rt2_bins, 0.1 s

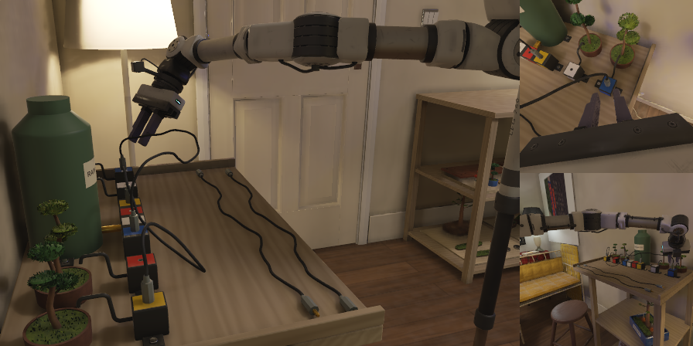R 980 -97 104, 40 47 -79, 82 -57 8, 24. Base. Camera 669 924 361, 4 -95 -31, -100 -4 0

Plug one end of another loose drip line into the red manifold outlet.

0 124 126 137 114 131 135 199 128 128 128
